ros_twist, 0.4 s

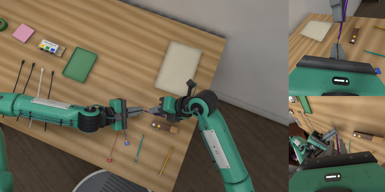R 565 79 130, -34 58 -74, 24 -71 -66, 18. L 549 138 72, 66 -53 -54, -75 -51 -42, 4. Camera 414 23 927, 22 15 -96, 54 -84 0

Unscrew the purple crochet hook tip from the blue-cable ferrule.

right_twist: {linear: {x: -0.002, y: -0.008, z: -0.008}, angular: {x: -0.10, y: 1.37, z: -1.51}}
right_gripper: {position: 0.019}
left_twist: {linear: {x: 0.000, y: 0.000, z: 0.000}, angular: {x: 0.00, y: 0.00, z: 0.00}}
left_gripper: {position: 0.000}
